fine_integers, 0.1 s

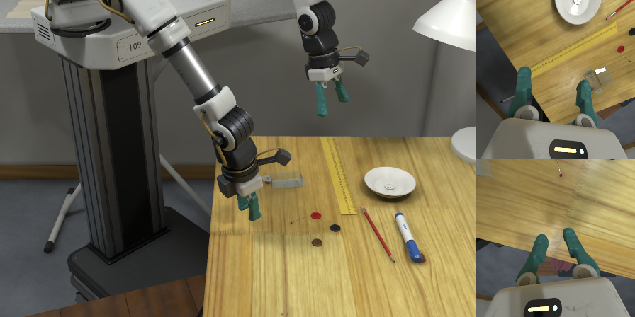R 528 -135 54, 4 18 -98, 97 -23 0, 24. L 474 178 146, 29 3 -96, 11 -99 0, 72. Camera 1243 -843 814, -61 58 -54, 69 72 -1
52826,-13534,5412,-23688,-18664,-2259,2361,47417,17813,14602,-30867,-1664,-4651,7200

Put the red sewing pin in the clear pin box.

54716,-10436,6769,-23487,-18878,-2231,2361,47427,17826,14590,-30866,-1662,-4653,7200
